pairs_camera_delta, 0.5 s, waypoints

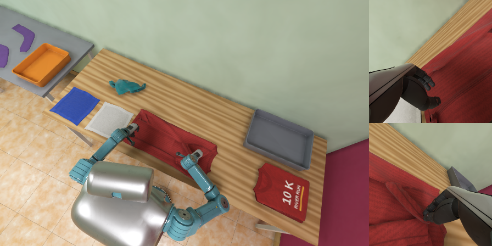R 72 237 1255, -9 45 89, 74 -56 36, 0, tips 14 41 125, 21 49 125, 2 49 125. L -347 69 1302, -6 39 92, -36 85 -39, 29, tips 15 -25 124, 21 -69 126, 4 -69 125. Base. Camera 1296, 8 -44 -90

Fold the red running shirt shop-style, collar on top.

R: position x=-6 y=+15 z=+21 rotation rx=+4.1 ry=+5.5 rz=-0.2 thumb thumb_x=+5 thumb_y=+31 thumb_z=-15 index index_x=-2 index_y=-20 index_z=-10 middle middle_x=+3 middle_y=-9 middle_z=-6 | L: position x=+1 y=+0 z=+0 rotation rx=-0.8 ry=+0.3 rz=+0.4 grip=+1 thumb thumb_x=+0 thumb_y=+0 thumb_z=+0 index index_x=+0 index_y=+0 index_z=+0 middle middle_x=+0 middle_y=+0 middle_z=+0 | base forward=+0 left=+1 turn_left=+0.0
